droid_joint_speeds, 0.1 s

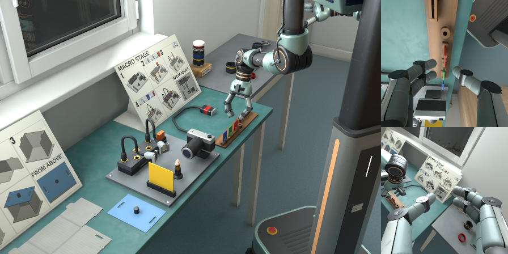R joints -14 5 113 75 -67 -8, 433 -50 1129, 40 88 -24, 87 -29 41, 30, tips 0 -24 146, 12 23 146, -12 23 147. L joints -10 -5 82 -18 -81 38, 302 254 812, -15 21 -97, -82 -57 0, 27, tips 0 23 145, 12 -22 146, -12 -21 147. Torso joints 933. Base. Camera -1023 1004 1744, 77 -32 -55, -38 -92 0

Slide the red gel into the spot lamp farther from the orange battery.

[0.00, -0.01, -0.01, -0.01, 0.00, 0.00, 0.76, 0.000, 0.000, 0.000, 0.000, 0.000, 0.000, 0.000, 0.000, 0.000, 0.13, 0.05, -0.46, 0.05, 0.34, 0.15, 0.78, 0.000, 0.000, 0.000, 0.000, 0.000, 0.000, 0.000, 0.000, 0.000, 0.001, 0.000, 0.000, 0.00]
